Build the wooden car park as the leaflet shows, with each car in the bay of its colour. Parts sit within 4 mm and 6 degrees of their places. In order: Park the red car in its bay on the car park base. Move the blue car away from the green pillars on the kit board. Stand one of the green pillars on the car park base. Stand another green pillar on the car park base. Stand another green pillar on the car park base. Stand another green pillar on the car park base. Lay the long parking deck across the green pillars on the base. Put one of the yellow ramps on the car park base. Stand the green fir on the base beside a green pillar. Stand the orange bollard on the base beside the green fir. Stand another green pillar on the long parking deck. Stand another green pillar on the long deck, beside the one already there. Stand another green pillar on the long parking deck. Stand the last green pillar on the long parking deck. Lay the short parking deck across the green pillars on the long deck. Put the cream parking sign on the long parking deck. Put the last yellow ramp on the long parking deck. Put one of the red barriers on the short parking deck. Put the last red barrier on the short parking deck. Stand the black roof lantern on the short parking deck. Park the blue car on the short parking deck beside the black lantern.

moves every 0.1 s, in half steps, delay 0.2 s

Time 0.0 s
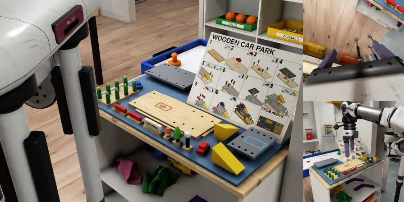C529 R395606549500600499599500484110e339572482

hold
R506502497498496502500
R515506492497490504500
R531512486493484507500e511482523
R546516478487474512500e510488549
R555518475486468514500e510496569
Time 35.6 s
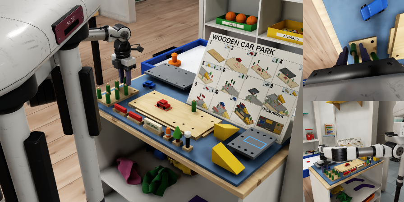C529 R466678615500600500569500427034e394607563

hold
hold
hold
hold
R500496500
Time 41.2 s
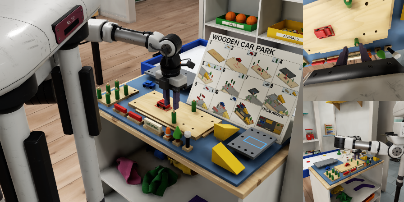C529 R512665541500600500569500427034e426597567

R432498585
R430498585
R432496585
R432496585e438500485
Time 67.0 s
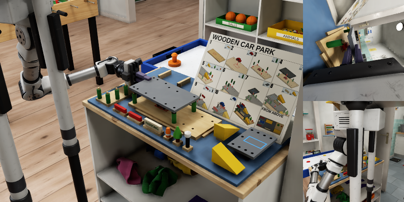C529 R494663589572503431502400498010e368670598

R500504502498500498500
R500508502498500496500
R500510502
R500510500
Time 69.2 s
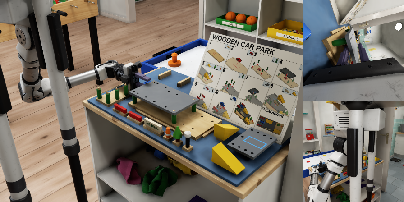C529 R494667590572501431501400499030e367670596

R491438509
R505422495502502502532e498478536
R520430479507502507500
R534454468516502512500
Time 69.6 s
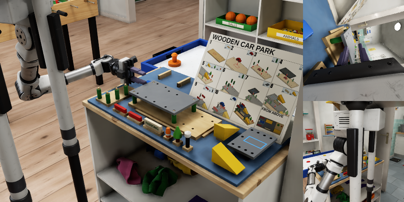C529 R489660595572502431501400499030e365668598

R545484458522504517500
R549506454527504523500
R551514452529504525500
R549514454531504524500
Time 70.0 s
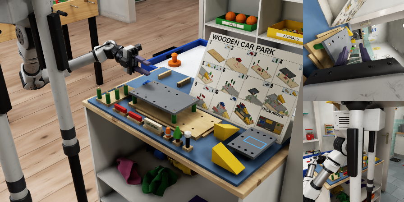C529 R495650589570515430510401488043e368661610

R549514454531504524500e577424583
R549516454531504524500
R549514456531504524500
R549514456531504524500
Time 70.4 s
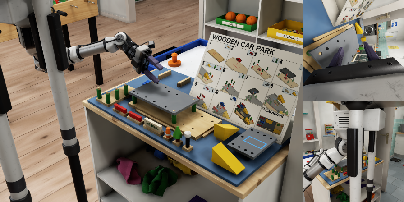C529 R505654579562542434526410467062e381648628

R547512456531504524500
R547512456531504524500
R547512458531504522500e629424504
R547512458529504525500e630426490
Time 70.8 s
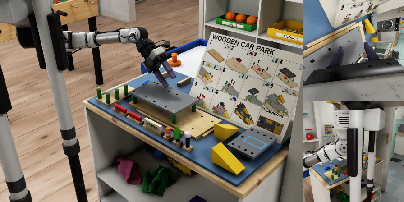C529 R516657570550567445540426446062e405632639

R547512458529504525500e630432474
R547510458531504524500e628434460
R547510458531504524500e622440447
R547508458529504525500e615444436
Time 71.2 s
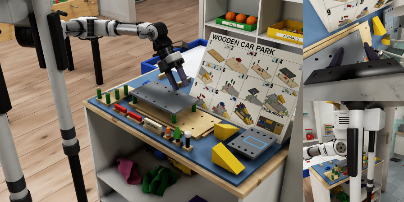C529 R526659561534585460550447431062e433617637

R545508458531504524500
R545508458531504524500
R546506460531506522500
R540506465527504521500
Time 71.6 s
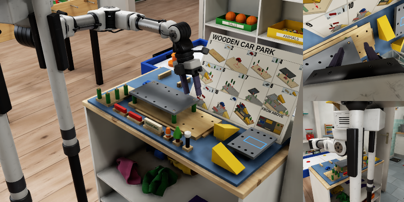C529 R535661552516596480554474420062e458605624

R529504474520502516500
R518502484511502509500
R507500493504502503500
hold
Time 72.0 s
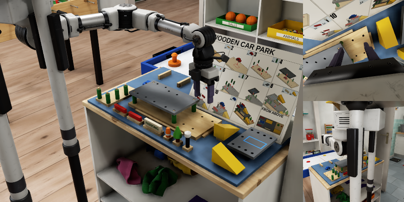C529 R543663546502600497554496416062e474599605

hold
B499499500
B495496502
B487490507
B476482513
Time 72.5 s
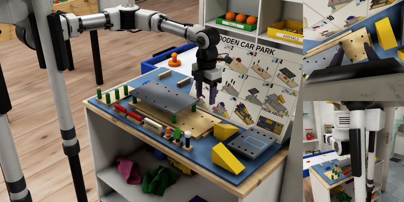C529 R545662544499600500553500415062e476599602

R502500498 B466474518
B458467521
B453462524
B450460526
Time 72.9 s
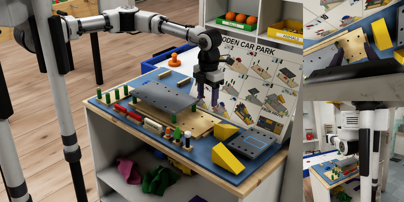C529 R546663541499600500556500417062e476599595

B449459527
B450460526
B454463525
B460468522
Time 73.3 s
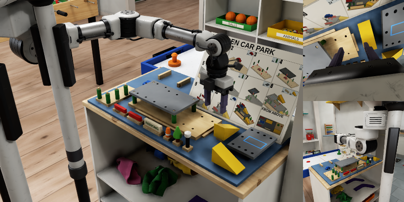C529 R552663526499600500562500422062e477599577

B467475517
B476482512
B487490507
hold
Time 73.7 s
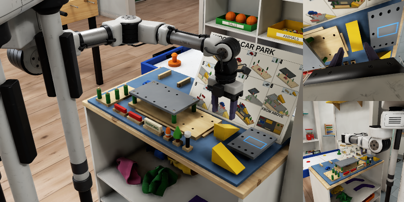C529 R556663517499600500567500425062e479599562

hold
hold
hold
hold
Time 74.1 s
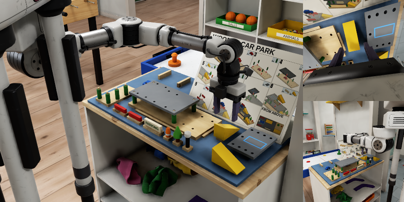C529 R558663515499600500568500427062e479599559

hold
hold
R500510502500498500500
R498524504
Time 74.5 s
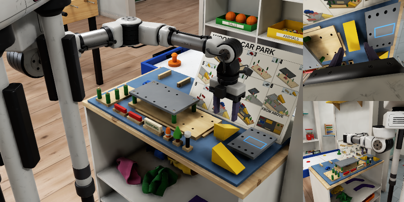C529 R558663515499600500568500427062e479599559

R499540506500498500500
R500548502
R500554500
R500552500e502520496
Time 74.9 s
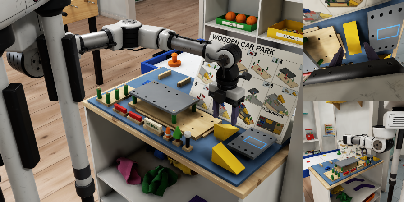C529 R557667516499600500569500427062e479602559

R500544500
R500530500
R500516500
R500506500
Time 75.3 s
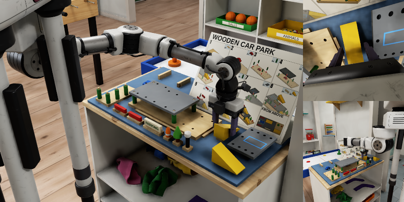C529 R557678515499600500569500428062e479606558

hold
R500500500500500500460
R500500500500500500460
R500500500500500500460
hold
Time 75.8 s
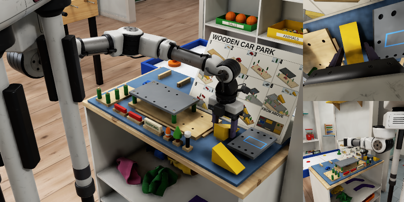C529 R557680516499600500569500427062e479608558

R500500500500500500460
R500500500500500500490
R500498500500500500490
R500486500500502500490
R500472500500504500500
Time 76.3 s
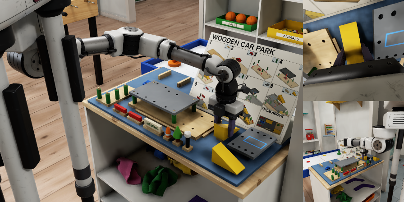C529 R557680516499600500569500427043e479608558

R500468500500516500500
R500468500500528500500
R494470503500536500500
R489472505500538500500e490482513
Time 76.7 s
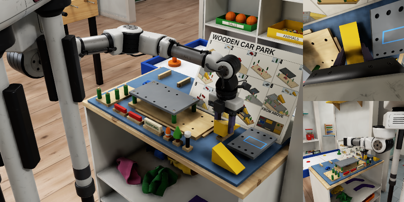C529 R557676515499600500565500424043e479606559

R479482511500538500500e486486518
R474492515500538500500e481488523
R470498516500540500500
R470498516500540500500
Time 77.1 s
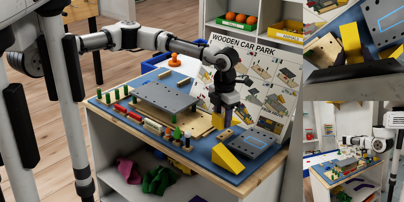C529 R556670516500600500546500411043e477603561

R470498516500540502500
R470500516500540502500
R470500516500538500500
R469498514500538500500e473494523
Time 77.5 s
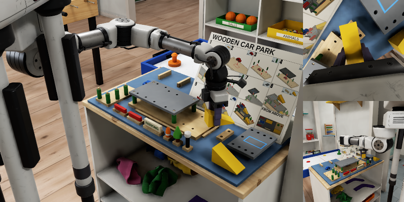C529 R549670520499600500515500401043e472602566

R469498514500540500500e474492521
R470498516500540500500e474490521
R470500516500538500500
R470500516500538502500
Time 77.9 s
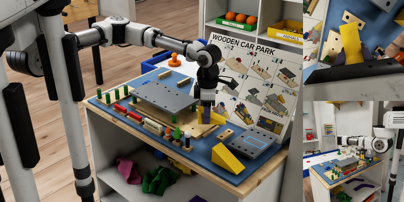C529 R543670523499600500490500401043e467601571

R470498516500540502500
R469498514500540500500
R470500516500540500500e470490520
R470500516500538500500
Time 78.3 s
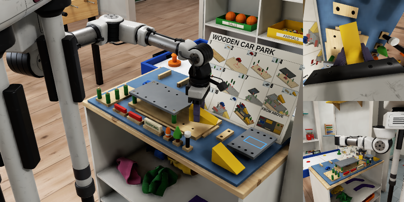C529 R537669526499600500462500408043e461601575

R473504513500536500500
R475510513500534500500
R481522508500522500500
R487530508
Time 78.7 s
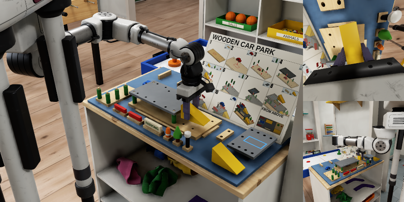C529 R530670529499600500435500424043e455600579

R492522503
R498508502500500500500
R500500500
hold
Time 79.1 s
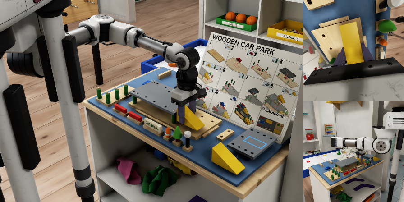C529 R526675531499600500428499431043e452602580

hold
R498504500
R498508502
R498510502
R498510502
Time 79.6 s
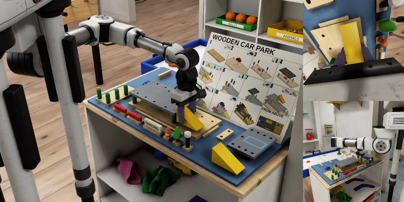C529 R526675531499600500427500431043e452602580

R498510500
R500510500
R500510500
R500510500e504498498
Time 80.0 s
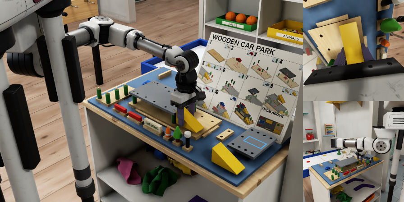C529 R526677531499600500427499431043e452604580

R500506500
hold
hold
R500500500500500500519
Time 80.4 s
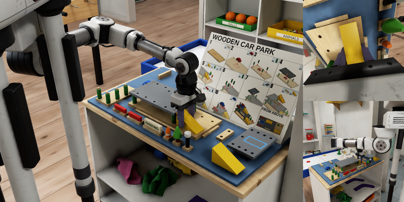C529 R526679531499600500427499431043e452604580

hold
hold
hold
R500498500
R500486500
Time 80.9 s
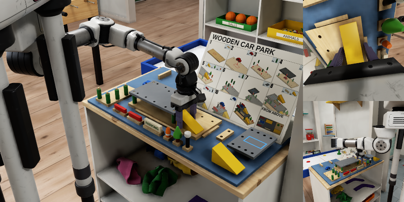C529 R526679531499600500427499431062e452604580

R500470500
R500446498
R497428492500500500484e500462502
R489430475e504462500
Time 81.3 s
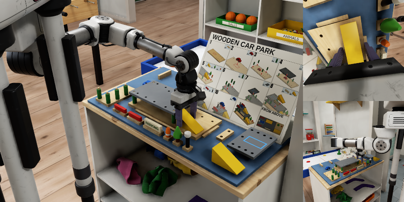C529 R526676531499600500427500431062e452603580

R480448452e512472497
R471468429e519486492
R468482419e528492482
R469496423e528500484
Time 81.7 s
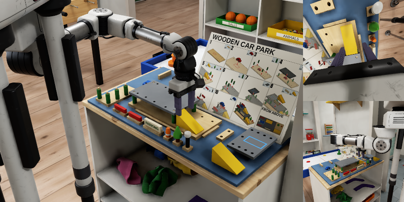C529 R525664528500600500428500431054e453596580

R474508439e523504487
R485520461e519508490
R494526483
R497518494
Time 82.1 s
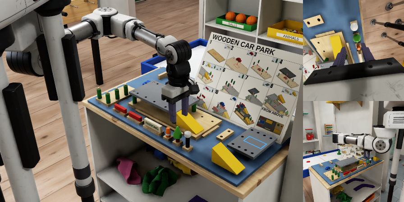C529 R518661512500600500427500431046e458595577

hold
hold
hold
R500516500
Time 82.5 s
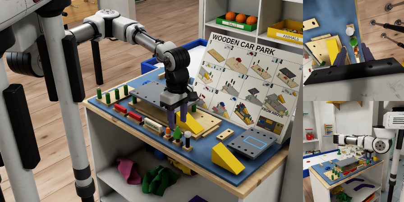C529 R517665508499600500427500431046e459597577

R500532500
R500546500
R500552502
R500550500
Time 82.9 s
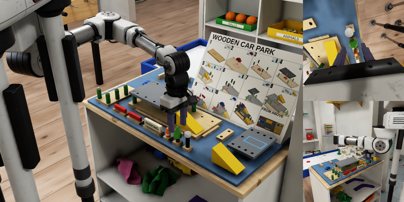C529 R517669508499600500427500431046e459599577

R502540500498500500500e500518498
R500522500e503506496
R500508502500500500500
R500500500
